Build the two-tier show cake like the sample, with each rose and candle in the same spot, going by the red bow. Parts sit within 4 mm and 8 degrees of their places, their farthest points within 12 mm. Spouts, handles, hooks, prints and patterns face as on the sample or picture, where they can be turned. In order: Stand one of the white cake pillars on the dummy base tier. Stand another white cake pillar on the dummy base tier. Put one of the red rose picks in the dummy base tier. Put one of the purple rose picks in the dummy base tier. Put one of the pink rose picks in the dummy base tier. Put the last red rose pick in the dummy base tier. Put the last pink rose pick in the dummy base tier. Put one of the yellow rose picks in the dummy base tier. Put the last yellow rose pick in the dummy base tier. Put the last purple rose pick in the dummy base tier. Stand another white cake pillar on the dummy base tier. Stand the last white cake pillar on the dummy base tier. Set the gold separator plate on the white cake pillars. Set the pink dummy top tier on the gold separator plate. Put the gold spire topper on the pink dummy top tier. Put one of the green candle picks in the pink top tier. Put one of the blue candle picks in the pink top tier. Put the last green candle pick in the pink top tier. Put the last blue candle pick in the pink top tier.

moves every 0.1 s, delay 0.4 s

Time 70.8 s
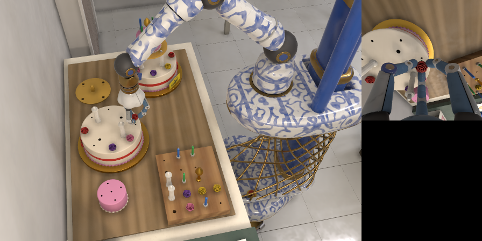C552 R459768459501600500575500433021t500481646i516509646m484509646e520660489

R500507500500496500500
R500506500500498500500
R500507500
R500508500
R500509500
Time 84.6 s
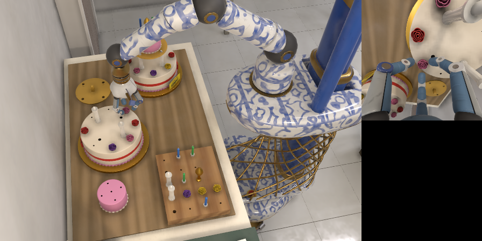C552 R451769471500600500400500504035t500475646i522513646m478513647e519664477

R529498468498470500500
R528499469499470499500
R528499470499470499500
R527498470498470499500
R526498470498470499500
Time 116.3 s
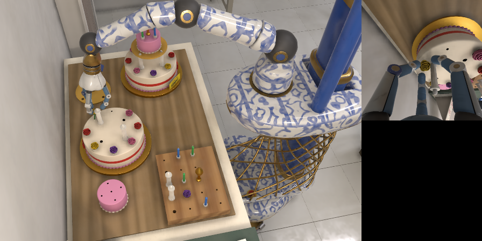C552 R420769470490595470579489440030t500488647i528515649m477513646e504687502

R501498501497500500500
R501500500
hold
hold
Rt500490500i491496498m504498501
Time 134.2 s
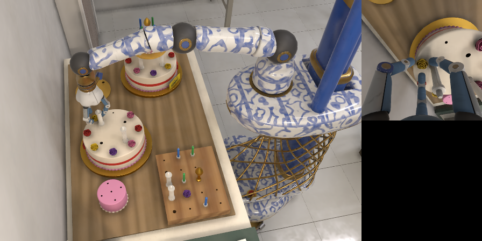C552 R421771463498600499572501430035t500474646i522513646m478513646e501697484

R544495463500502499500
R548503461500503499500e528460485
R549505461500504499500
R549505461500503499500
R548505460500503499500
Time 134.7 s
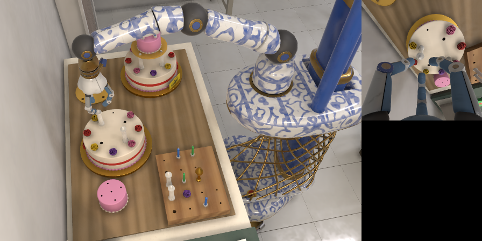C552 R431750455497600499570501429035t500474647i523513646m478513646e509676483

R548505461500504498500
R548505460500504498500
R548505461500503499500
R547504461500503499500
R547504461500503499500
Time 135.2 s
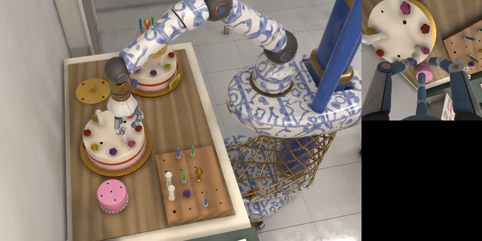C552 R457752434497600499566501425035t500474646i523513646m478513646e524659475

R547505461500503499500
R547506461500503499500
R545507462500503499500
R536514470500502499500
R526520479500501499500
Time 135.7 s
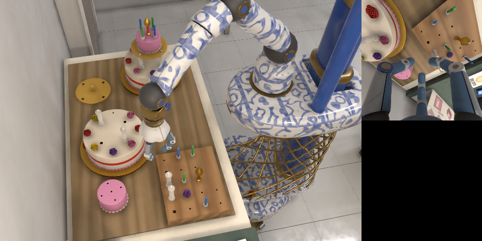C552 R484755413499600500560501420035t500474646i523513646m478513646e535653466

R514520489
R505516495499501500500
R501511499
R500507500
hold
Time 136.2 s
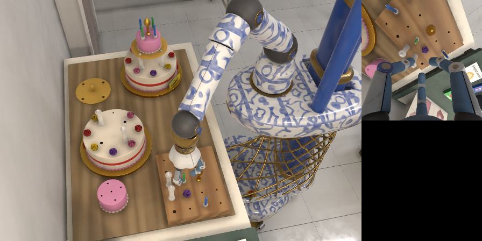C552 R504760397499600500557501418035t500474646i523513646m478513646e541654455

hold
hold
R500500500
hold
hold
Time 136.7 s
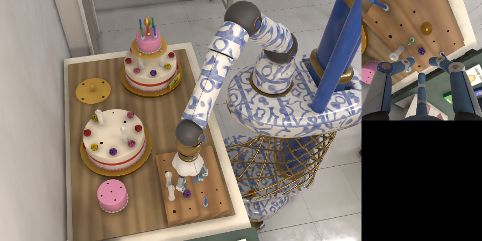C552 R506767395500600500556500417035t500474646i523513646m478513646e540656453

hold
R500507501
R500516501
R500526500
R501534500501499500500
R500536500
R500533500500500500500
R500524501
R500515501
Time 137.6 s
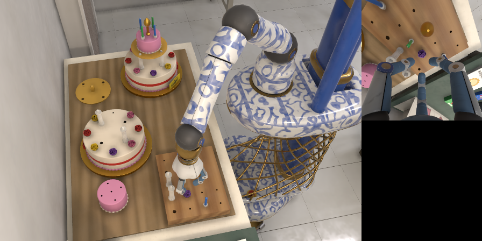C552 R506772395500600500556500417035t500474646i523513646m478513646e538659451

R500507500
hold
hold
hold
Rt500505500i496498500m504498500
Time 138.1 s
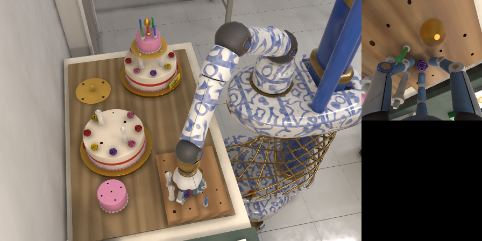C552 R506789396500600501557501418035t500474646i523513646m478513646e534668446

hold
Rt500505500i496498500m504498500
Rt500505500i496498500m504498500
Rt500505500i496498500m504498500
Rt500502500i496498500m504498500
Rt500504498i494497497m505497497
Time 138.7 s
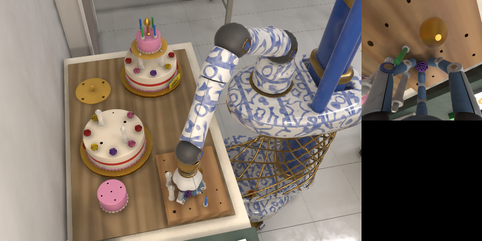C552 R506789395500600501557501418029t500478647i520511646m480511646e534668446

Rt500509496i488493494m511493494
Rt500513493i484491490m516490490
Rm515491491
Rt500512494i485492492m515491492
hold
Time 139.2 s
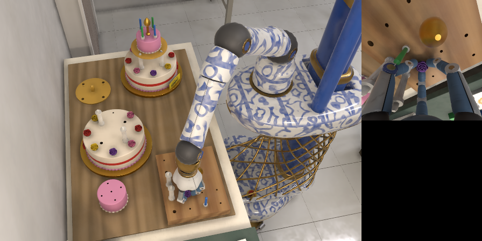C552 R506789395500600501557501418023t500481647i517510647m483510647e534668446

hold
R500489500
R500477501
R499462502500503500500
R497452505500507500500
R489455513500517499500
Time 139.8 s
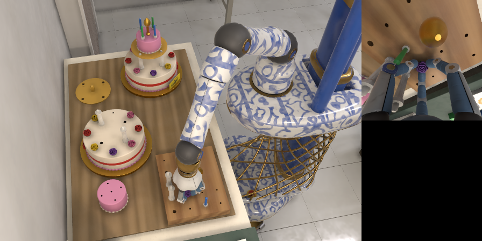C552 R506789395500600501557501418020t500482646i516509646m484509646e534668446

R480465522500527499500
R474478528500531499500
R474488530500532500500
R474493529501532500500e500496506
R475494528501532500500e499498505
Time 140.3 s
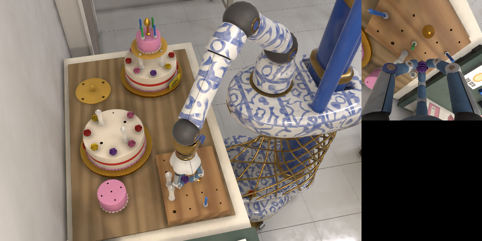C552 R503768399500600500541500409020t500482646i516509646m484509646e539657453

R476494527500532500500e498498506
R477494527500532500500
R478494526500531500500
R478495525500531500500
R478495525500532500500
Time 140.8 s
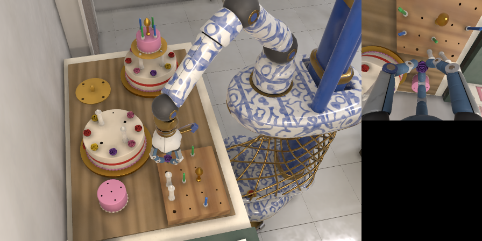C552 R489762414500600500481500402020t500482646i516509646m484509646e539653459

R478495524500532500500
R479495524500532500500
R479495524500531500500
R478495524500531500500
R479495524501532500500
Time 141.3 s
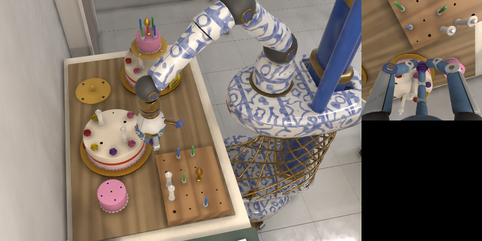C552 R477759428500600500429500430020t500482646i516509646m484509646e537653463

R479495525501532500500
R478494525500532501500
R477494526500532501500
R478494526500531500500
R477494526500531500500
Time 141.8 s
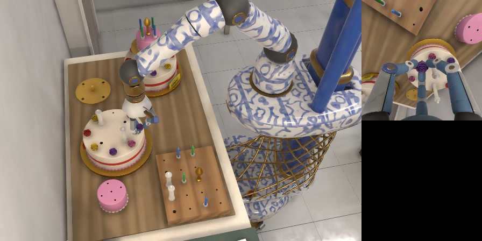C552 R465756441500600500402500482020t500482646i516509646m484509646e533655464

R476495528500532500500
R475494528500532501500
R473495530500532501500
R473502532500531500500
R473512531500530500500
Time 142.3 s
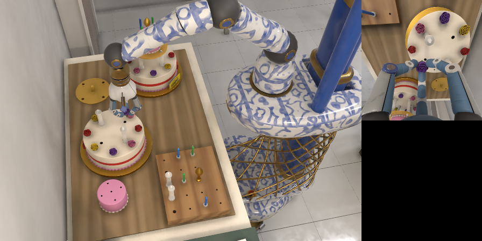C552 R452753455500600500409500541020t500482646i516509646m484509646e527659466

R481524521500522501500
R491532510501513501500
R498529503
R500521500500501500500
R501512500
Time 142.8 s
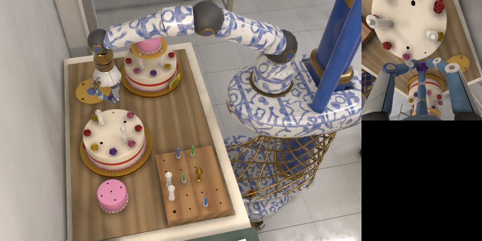C552 R438755471500600500446500584020t500483646i516509646m484509646e517669470

R500507500
hold
hold
hold
hold
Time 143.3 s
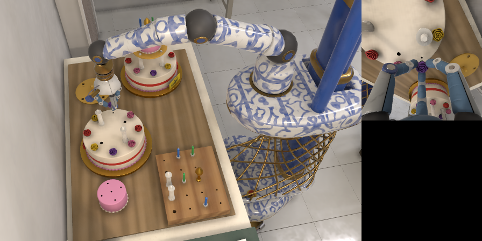C552 R437767472500600501452499588020t500482646i516509646m484509646e513676470

hold
R501503499500502500500
R501507499500504500500
R500509500
R500509500
R500509500e499505496
R500511500
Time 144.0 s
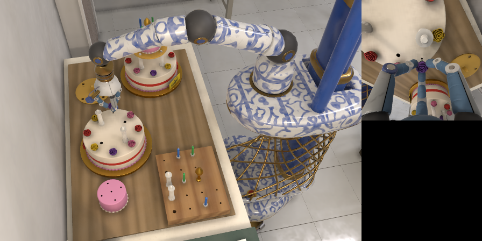C552 R437768471499600501454499589020t500482646i516509646m484509646e513676470

R500513500
R500513500
R500509500
hold
hold
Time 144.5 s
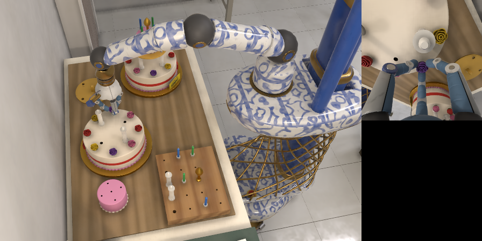C552 R437773472499600501455499589020t500483646i516509646m484509646e512679469

R500501500t500506498i493495497m507495497
R500499500t500499500i499500500m501500500
R500499500i501500500m499500500
Rt500499500i501501500m499501500
Rt500499500i501501500m499501500
Rt500498500i502501500m498501500
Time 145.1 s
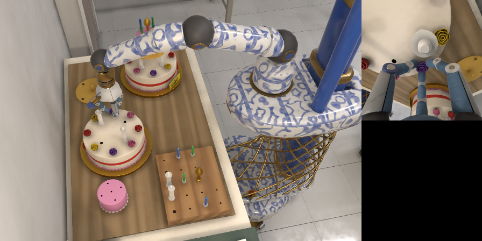C552 R437775472499600501455499589021t500482646i517509646m484510646e511680469

Rt500495500i504502500m496502500
Rt500495500
hold
R501495500t500498500i501501500
R501486500
R502474498500498500500m499500500
R504461494500494500500
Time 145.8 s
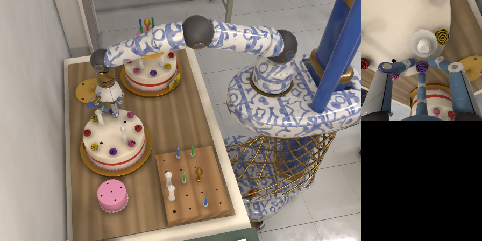C552 R437775472500600501455499589033t500475646i522512646m479512646e511680469

R510455485500488500500
R519459473500482500500
R526470462500478500500
R531484454500475499500
R534495451500473499500
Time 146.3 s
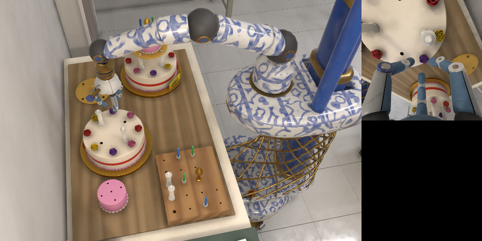C552 R438762470499600500450499586035t500474646i522513646m478513646e514674469

R535502451500472499500
R535504451500471499500
R534505450500470499500
R534505450500470500500
R534505451500470500500
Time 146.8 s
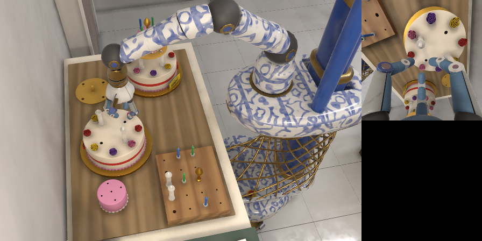C552 R454751447499600500417499556035t500474646i522513646m478513646e528660463

R535504451500471499500e516499484
R534505451500472499500
R534507451500474500500
R533509452499476500500
R529513457499479500500
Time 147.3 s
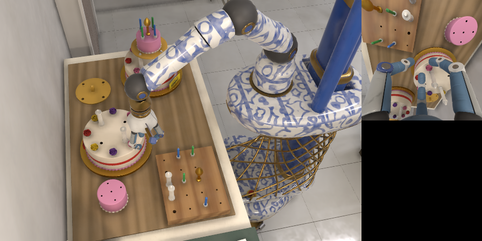C552 R473754421499600500400499503035t500474646i522513646m478513646e538656456

R522517468500484500500
R515518479500490499500
R508515489499495499500
R503512495499498500500
R501509499
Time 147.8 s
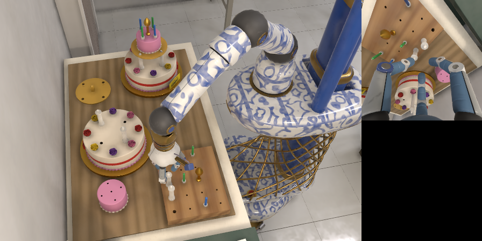C552 R491760397499600500409500459035t500474646i522513646m478513646e544659447

R500505500
hold
hold
hold
hold
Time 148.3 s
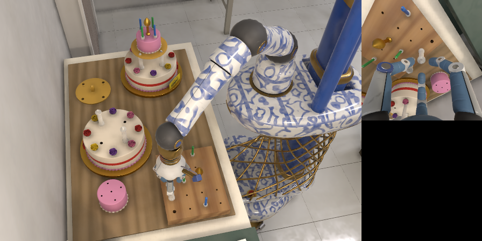C552 R494766392500600500412500453035t500474646i522513646m478513646e543663443

hold
R500507501i499500500
R500515501t500504499i495497498m505497498
R499523500t500502500i498499500m502499500
R500527500t500502499i497498499m503498499
R500523500t500506498i492495497m508495497
R500515500t500501500i499499500m501500500
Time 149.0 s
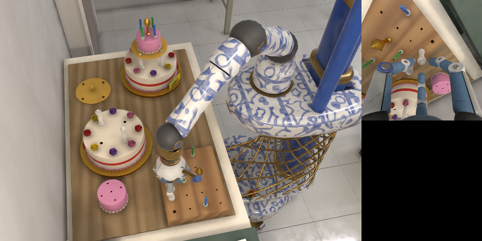C552 R494768392500600500412500453035t500474646i522513646m478513646e543663442

R500507501t500503500i496498499m504498499
Rt500497502i505503503m495503503
Ri505503502m496502502
hold
Rt500502500i498499500m502499500
